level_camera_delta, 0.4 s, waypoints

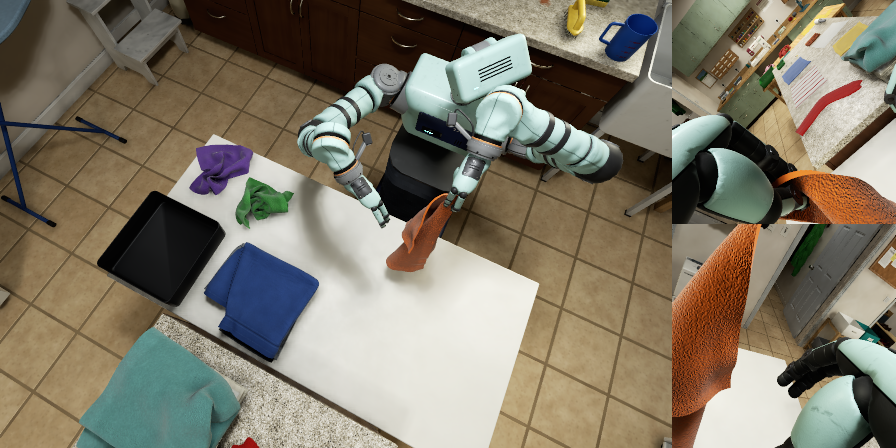R 104 819 366, 29 96 -3, 47 -17 -87, 61, tips 13 3 104, 18 76 105, 3 76 105. L 248 720 339, -9 98 -19, 38 21 90, 0, tips 13 -34 104, 18 -42 106, 3 -42 105. Base. Camera 2014, 1 93 37, 100 -1 0

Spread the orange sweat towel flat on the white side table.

R500500500500500500499t500500500i500501499m500500500 L500500500500500500500t505463476i496526484m502514491 B500500500
